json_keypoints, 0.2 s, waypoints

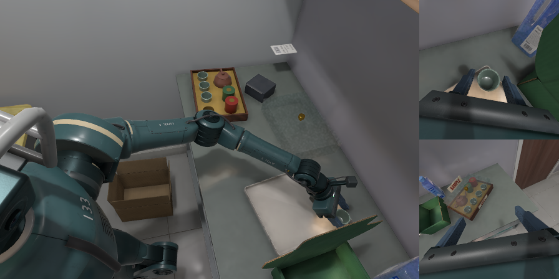R 455 -351 934, 77 2 -63, 3 -100 1, 110. L 729 231 702, 68 -27 -68, -37 -93 0, 62. Base. Camera 333 -112 1479, -2 61 -79, 100 7 2
{"right": {"points": [362.3, -353.3, 1009.6, 453.2, -286.1, 933.2, 457.1, -416.1, 934.1]}, "left": {"points": [648.0, 263.2, 784.3, 714.4, 193.0, 702.3, 744.4, 268.8, 702.2]}, "base": [0.0, 0.0, 0.000]}

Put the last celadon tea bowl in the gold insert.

{"left": {"points": [648.1, 263.3, 784.3, 715.4, 195.5, 702.2, 743.5, 266.6, 702.1]}, "base": [0.0, -0.1, 0.000]}
